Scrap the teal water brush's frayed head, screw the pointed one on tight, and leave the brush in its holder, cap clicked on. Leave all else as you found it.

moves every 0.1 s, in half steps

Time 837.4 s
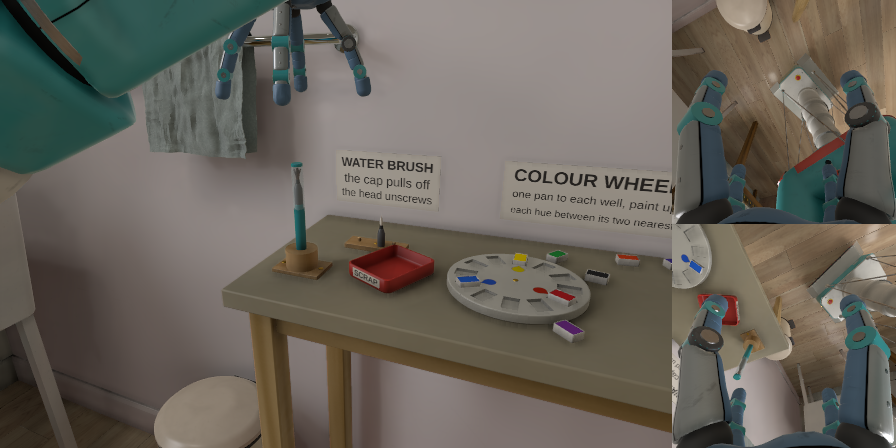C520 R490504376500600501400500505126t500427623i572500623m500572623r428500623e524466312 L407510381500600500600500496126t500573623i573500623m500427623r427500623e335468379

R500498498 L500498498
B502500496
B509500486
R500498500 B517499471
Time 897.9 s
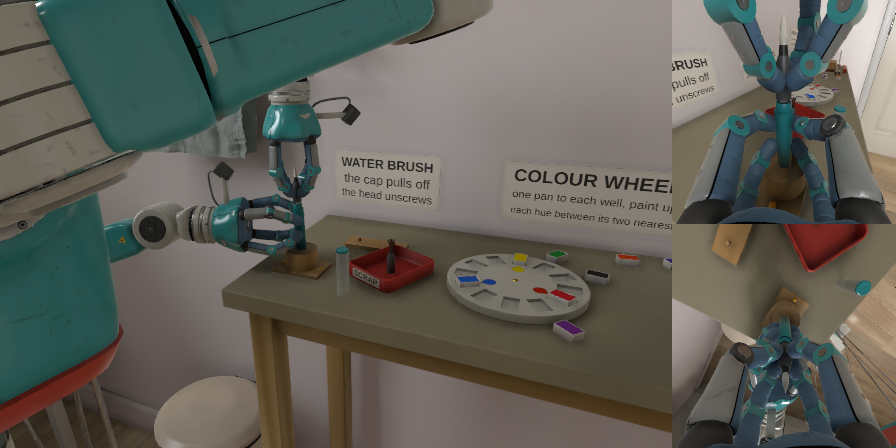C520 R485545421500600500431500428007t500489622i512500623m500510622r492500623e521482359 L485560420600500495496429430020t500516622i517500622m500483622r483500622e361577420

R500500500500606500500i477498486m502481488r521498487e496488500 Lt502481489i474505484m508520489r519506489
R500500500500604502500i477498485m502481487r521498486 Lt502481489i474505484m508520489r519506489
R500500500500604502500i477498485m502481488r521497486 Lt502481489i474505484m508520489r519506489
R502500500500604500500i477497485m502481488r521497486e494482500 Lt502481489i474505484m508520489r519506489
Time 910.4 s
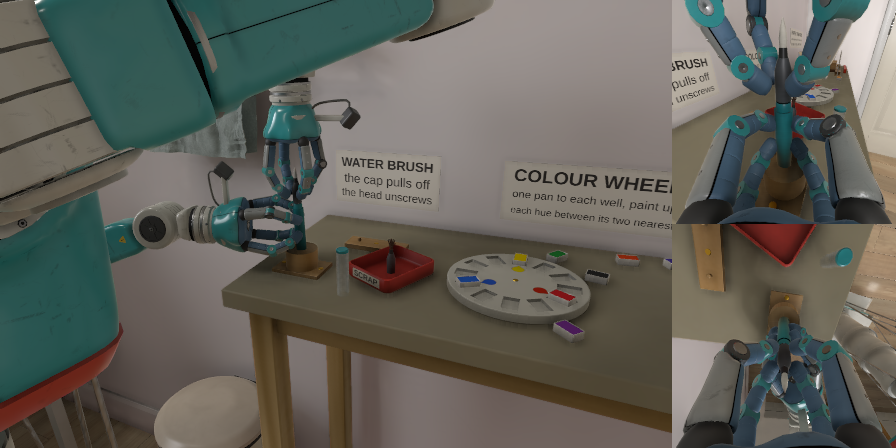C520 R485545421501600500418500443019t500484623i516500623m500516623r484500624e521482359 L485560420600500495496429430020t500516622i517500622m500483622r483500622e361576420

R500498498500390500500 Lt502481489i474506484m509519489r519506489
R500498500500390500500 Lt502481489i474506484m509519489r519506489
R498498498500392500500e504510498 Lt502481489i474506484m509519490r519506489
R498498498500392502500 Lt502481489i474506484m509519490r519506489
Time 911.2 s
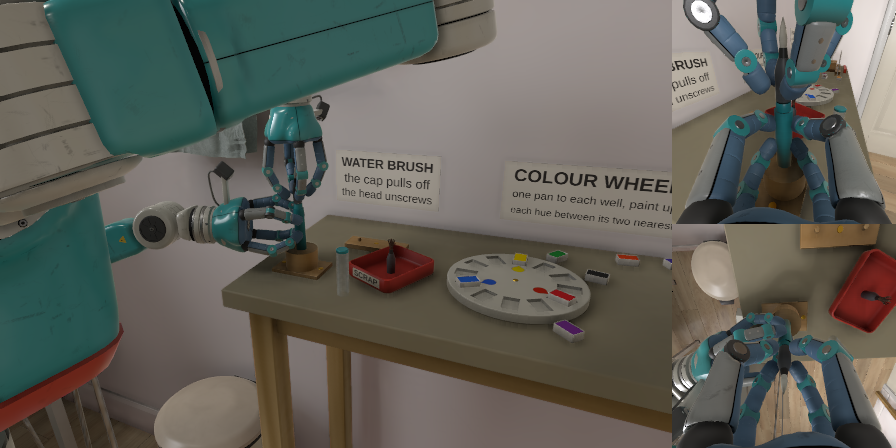C520 R485545421501600501530500404019t500484623i516500623m500516623r484500624e523487359 L485560420600500495496429430020t500516622i517500622m500483622r483500621e361576420

R498496498 Lt502481489i474506484m509519490r519507489
Rt500502500i498500500m500499500r502500500 Lt502481489i474506484m509519490r519507489
R500496498500502500500t500506500i495500500m500495500r506500500 Lt502481489i474506484m509519490r519507489
R500498500500506500500e498492500 Lt502481489i474506484m509519489r519507489
R500498500500514500500t500506500i495500500m500495500r506500500 Lt502481489i474506484m509519489r519507489
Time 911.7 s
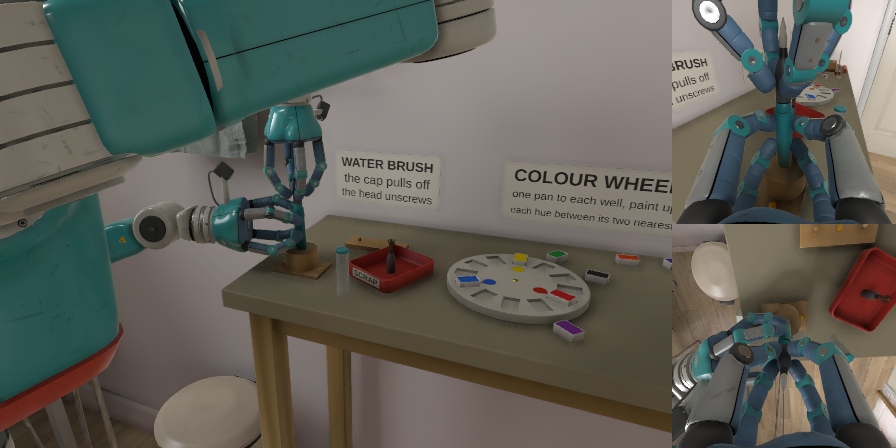C520 R485545421501600501528500404012t500488624i513500623m500513623r487500624e523486359 L485560420600500495496429430020t500516622i517500622m500483622r483500621e361576420

R498496498500522500500t500503500i494500500r506500500 Lt502481489i474506484m509519489r519507489
R500498498500548500500t500505497i493500497m500493497r508500496 Lt502481489i474506484m509519490r519507489
R500498498498582500500t500512493i484500490m500483490r517500489 Lt502481489i474506484m509519490r519507489
R498498498498602500500t500518488i476500482m500475483r525500481e494488504 Lt502481489i474506484m509519489r519507489
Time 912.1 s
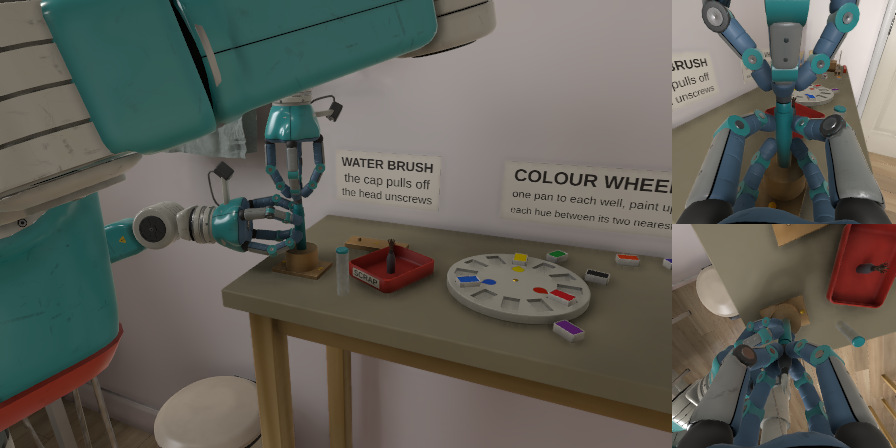C520 R485545421501600500491500400009t500490623i511500624m500512623r489500624e522485359 L485560420600500495496429430020t500516622i517500622m500483622r483500621e361576420

R498498498500608498500t500518488i475500482m500475482r526500481 Lt502481489i474506484m509519489r519507489
R498496498500606498500r525500482 Lt502481489i474506484m509519489r519507489
R500496498500608500500i476500483e496486500 Lt502481489i474506484m509519490r519507489
R500496498500608500500t500516489 Lt502481489i474506484m509519490r519507489
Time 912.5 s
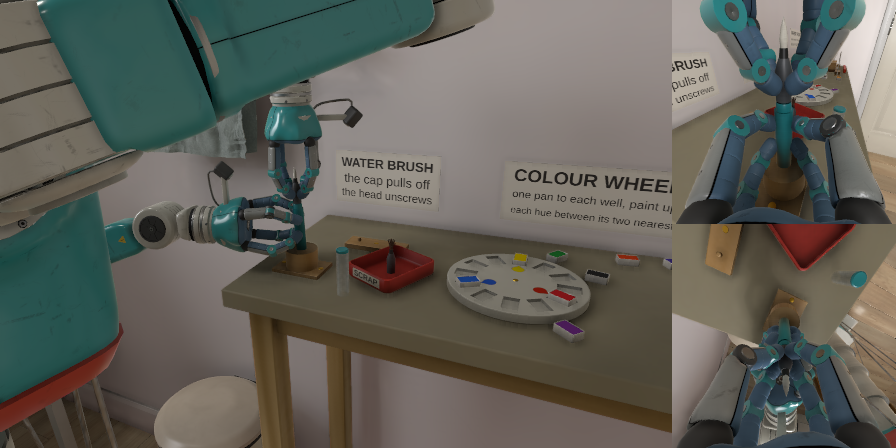C520 R485545421501600499422500438007t500491623i511500623m500511623r490500623e521482359 L485560420600500495496429430020t500516622i517500622m500483622r483500621e361576420

R498496498500608500500 Lt502481489i474506484m509519490r519507489
R498496498500608500500e492484504 Lt502481489i474506484m509519490r519507490
R498496498498608500500 Lt502481489i474506484m509519490r519507490
R498496500498608500500 Lt502481489i474506484m509519490r519507490
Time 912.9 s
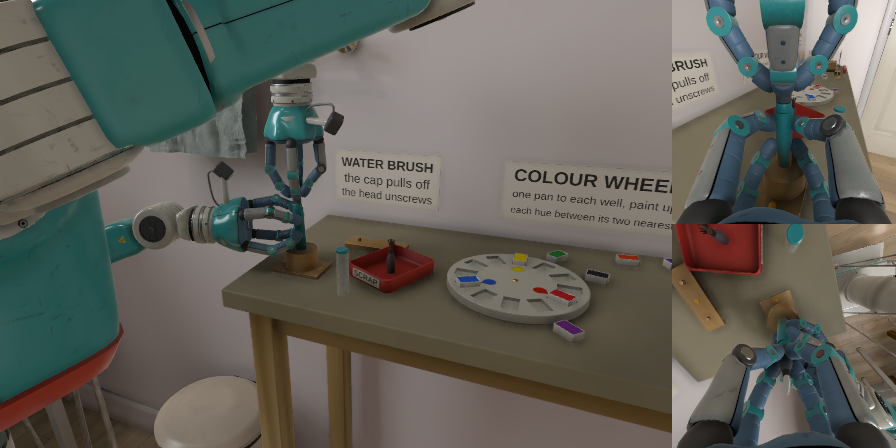C520 R485545421500600499401500513007t500491622i511500623m500511623r490500623e520479359 L485560420600500495496429430020t500516622i517500622m500483622r483500622e361576420

R498496498500608500500e494484500 Lt502481489i474506484m509519490r519507489
R498496498500608498500 Lt502481489i474506484m509519490r519507489
R498496498500608498500 Lt502481489i474506484m509519490r519507489
R498496500500608500500e492482500 Lt502481489i474506484m509519490r519507489
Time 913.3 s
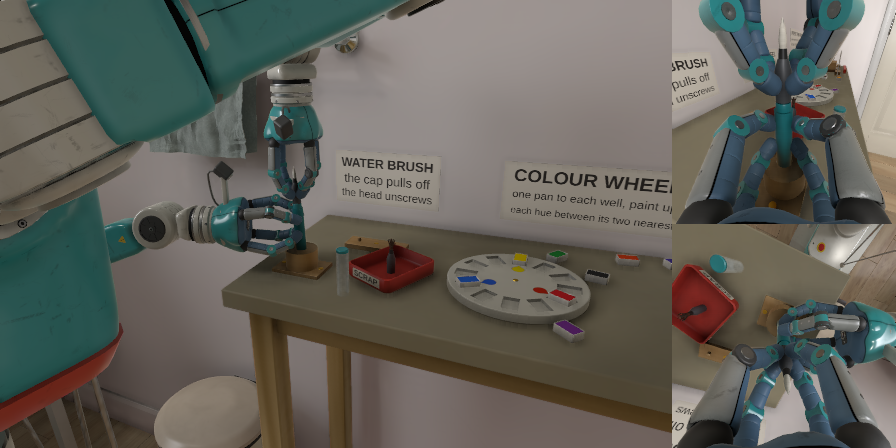C520 R485545421500600499441500581007t500491622i511500623m500511623r490500623e519476359 L485560420600500495496429430020t500516622i517500622m500483622r483500622e361576420

R500496500500610500500 Lt502481489i474506484m509519490r519507489
R500496498500608500500e490478500 Lt502481489i474506484m509519490r519507489
R498496498500608500500 Lt502481489i474506484m509519490r519507489
R498496498500610500500 Lt502481489i474506484m509519490r519507489
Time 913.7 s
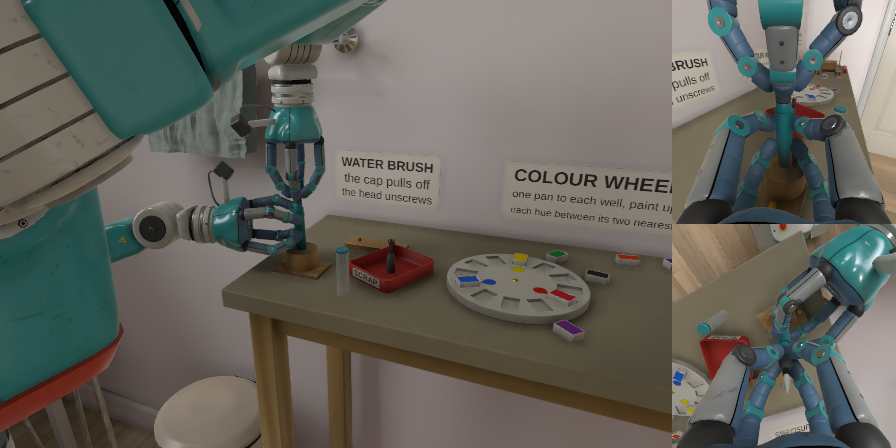C520 R485545421499600500518500598007t500491622i511500623m500511623r490500623e517472359 L485560420600500495496429430020t500516622i517500622m500483622r483500622e361576420

R500496500498608500500e488480501 Lt502481489i474506484m509519490r519507489
R500496500500608500500 Lt502481489i474506484m509519490r519507489
R498496500500608500500 Lt502481489i474506484m509519490r519507489
R498496498500608500500e484476501 Lt502481489i474506484m509519490r519507489
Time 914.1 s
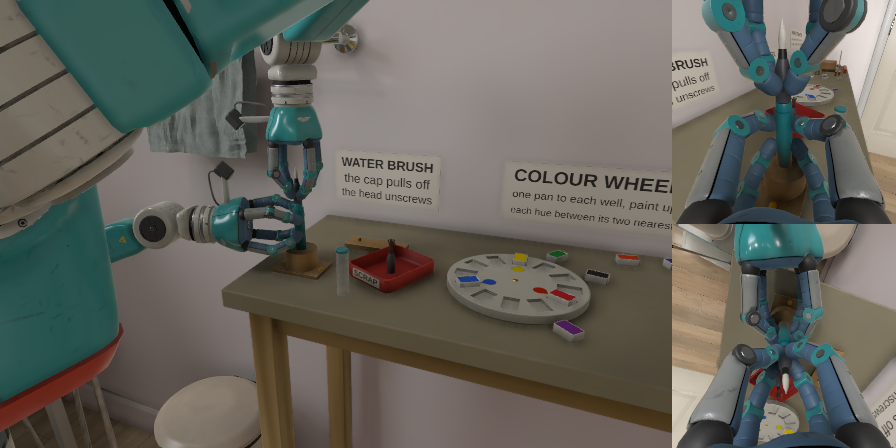C520 R485545421499600500584501554007t500491622i511500623m500511623r490500623e515468359 L485560420600500495496429430020t500516622i517500622m500483622r483500622e361576420

R500496498500608500500 Lt502481489i474506484m509519490r519507489
R498496498500608500500 Lt502481489i474506484m509519490r519507489
R500496498500608500500e478476505 Lt502481489i474506484m509519490r519507490
R500496500498608498500 Lt502481489i474506484m509519490r519507490
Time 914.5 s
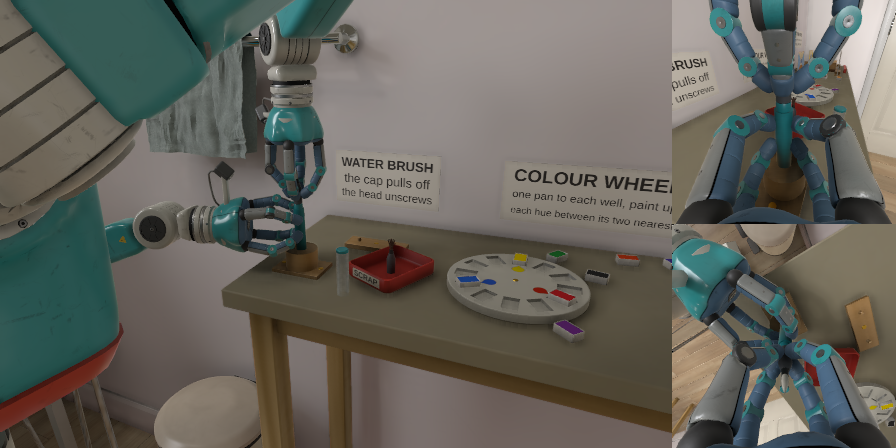C520 R485545421499600501597501476007t500491622i511500623m500511623r490500623e511462359 L485560420600500495496429430020t500516622i517500622m500483622r483500622e361576420

R498494500498606498500 Lt502481489i474506484m509519490r519507490
R500494498500576500500 Lt502481489i474506484m509519490r519507489
R500496498 Lt502481489i474506484m509519490r519507489
R500496498500506500500 Lt502481489i474506484m509519490r519507489
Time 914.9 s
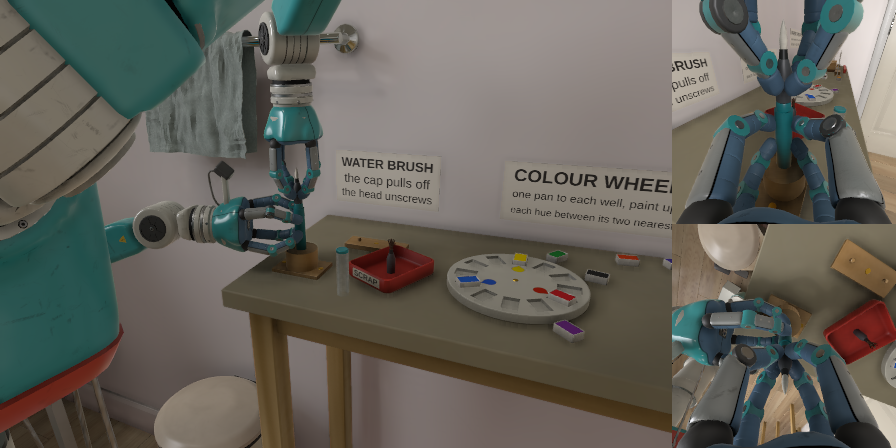C520 R485545421500600501571500430007t500491622i511500623m500511623r490500623e507459360 L485559420600500495496429430020t500516622i517500622m500483622r483500622e361577420

Lt502481489i474506484m509519490r519507490
Rt500514491i477501484m501478485r522501485 Lt502481489i474506484m509519490r519507490
R500496498500496500500t500507496i489500494m500489494r511500494 Lt502481489i474506484m509519490r519507490
R498496498500488500500t500499500i501500500m500501500r499500500 Lt502481489i474506484m509519490r519507489
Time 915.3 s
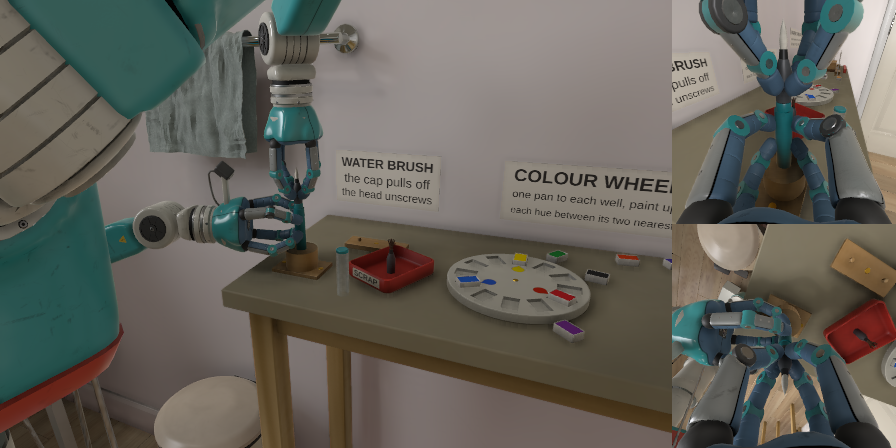C520 R485545421500600500572500430008t500490623i511500623m500512623r490500623e507459360 L485560420600500495496429430020t500516622i517500622m500483622r483500622e361577420

R498496498500458500500t500498500i502500500m500502500r499500500e506504498 Lt502481489i474506484m509519490r519507489
R500496498500420500500t500498500i503500500m500503500r498500500 Lt502481489i474506484m509519490r519507489
R500498498500398500500t500497499i503500499m500503499r497500499 Lt502481489i474506484m509519490r519507490
R500498498500392502500m500503500e522524495 Lt502481489i474506484m509519490r519507490
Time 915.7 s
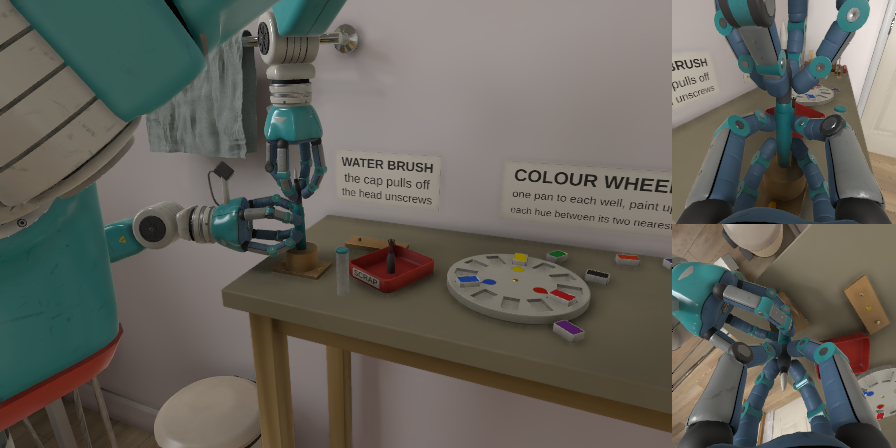C520 R485545421500600500597500474014t500487623i514500623m500514623r487500623e511462360 L485560420600500495496429430020t500516622i517500622m500483622r483500622e361576420

R498498498500390502500i502500500m500501500 Lt502481489i474506484m509519490r519507490
R498498500502390500500t500498500r497500500 Lt502481489i474506484m509519490r519507489
R500498500500390500500t500498501e516522497 Lt502481489i474506484m509519490r519507489
R500496498500390500500m500500501 Lt502481489i474506484m509519490r519507489
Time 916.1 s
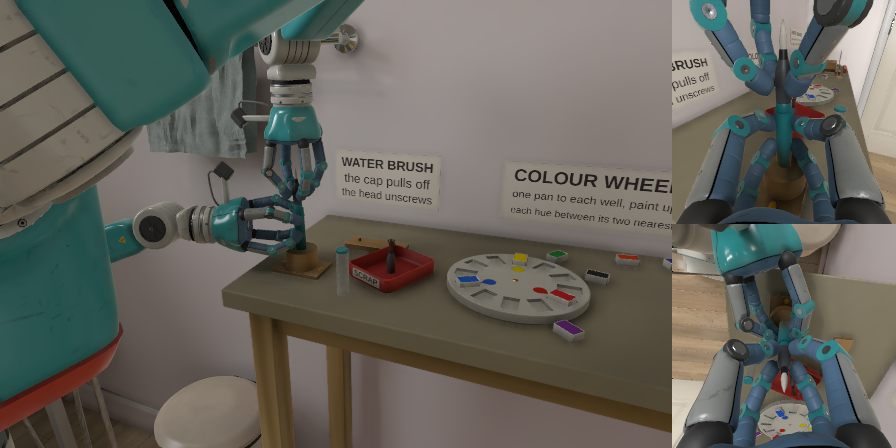C520 R485545421500600500584500554018t500485622i516500623m500516623r484500623e514467359 L485560420600500495496429430020t500516622i517500622m500483622r483500622e361576420

R498496500500390500500 Lt502481489i474506484m509519490r519507490
R498498498500390500500m500501500e510518500 Lt502481489i474506484m509519490r519507490
R500498498500392500500 Lt502481489i474506484m509519490r519507490
R498498500500392500500 Lt502481489i474506484m509519490r519507489
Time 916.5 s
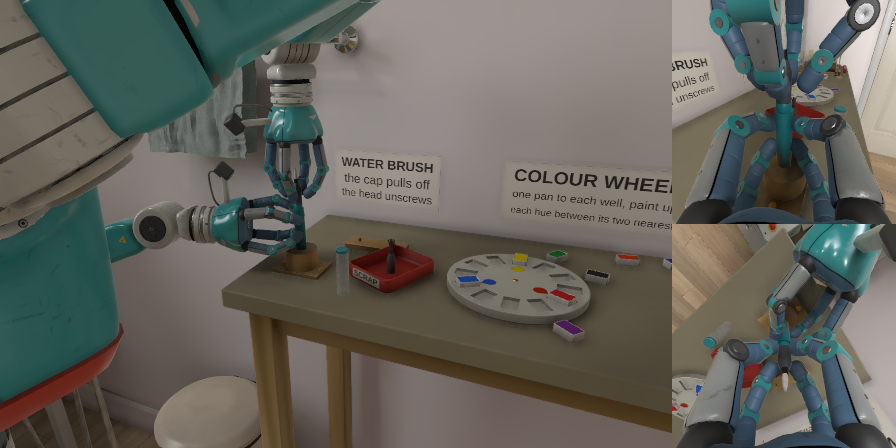C520 R485545421500600500518500598019t500484623i516500623m500516623r483500623e517472359 L485560420600500495496429430020t500516622i517500622m500483622r483500622e361576420

R500498500500390502500i501500500e508520502 Lt502481489i474506484m509519490r519507489
R500498500500390502500 Lt502481489i474506484m509519490r519507489
R498496498500392500500 Lt502481489i474506484m509519490r519507490
R498496498500390500500e506516502 Lt502481489i474506484m509519490r519507490
